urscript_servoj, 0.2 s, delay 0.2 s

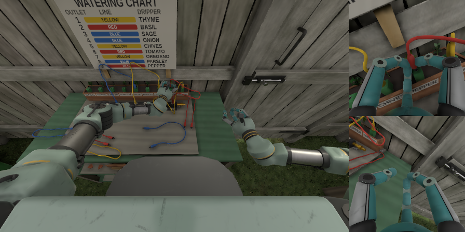R joints 51 72 -99 134 -18 -75 -141, 479 -301 162, 97 10 -22, 10 -100 -1, 17, tips 0 -34 147, 8 4 147, -6 3 146. L joints 65 16 -100 71 -15 -59 -128, 744 36 131, 97 -20 -10, -18 -97 19, 7, tips 0 25 130, 6 3 132, -3 0 132. Torso joints 425. Base. Head 0 53. Camera 99 -2 633, 60 0 -80, 0 -100 0
servoj([0.8966, 1.2499, -1.7250, 2.3396, -0.3171, -1.3086, -2.4530]) # right
rq_move(224) # right
set_thumb([0.000, -0.034, 0.147]) # right
set_index([0.008, 0.004, 0.147]) # right
set_middle([-0.006, 0.003, 0.146]) # right
servoj([1.1362, 0.2836, -1.7488, 1.2372, -0.2670, -1.0273, -2.2260]) # left
rq_move(242) # left
set_thumb([0.000, 0.025, 0.130]) # left
set_index([0.006, 0.003, 0.132]) # left
set_middle([-0.003, 0.000, 0.132]) # left
set_torso([0.425])
set_base([0.000, 0.000, 0.0000])
set_head([-0.0016, 0.9207])

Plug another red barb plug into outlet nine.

rq_move(226) # right
set_thumb([0.000, -0.034, 0.146]) # right
set_index([0.007, 0.004, 0.147]) # right
set_middle([-0.005, 0.003, 0.145]) # right
servoj([1.1425, 0.2876, -1.7483, 1.2500, -0.2527, -1.0322, -2.2394]) # left
rq_move(218) # left
set_thumb([0.000, 0.011, 0.123]) # left
set_index([-0.019, 0.011, 0.106]) # left
set_middle([0.019, 0.012, 0.105]) # left
set_base([0.000, 0.000, -0.0002])
set_head([-0.0004, 0.9202])
